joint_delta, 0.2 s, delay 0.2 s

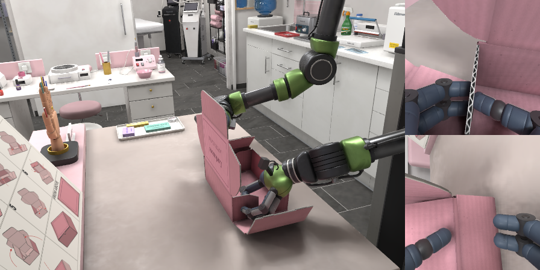R joints 18 2 72 95 -92 60, 523 -131 66, 40 73 -55, 1 -60 -80, 44, tips 0 -31 129, 12 30 131, -12 30 130. L joints -14 -14 90 58 -26 45, 539 112 21, 83 11 -54, 12 -99 -3, 0, tips 0 7 127, 12 -8 130, -12 -8 129. Torso joints 732. Base. Camera 799 764 527, -24 -89 -39, -96 28 -5

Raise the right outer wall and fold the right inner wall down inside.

R400421669396664512501t500499500i500500499m500500500 L496498481584521417500t500490494i500508496m500508496 B500500500
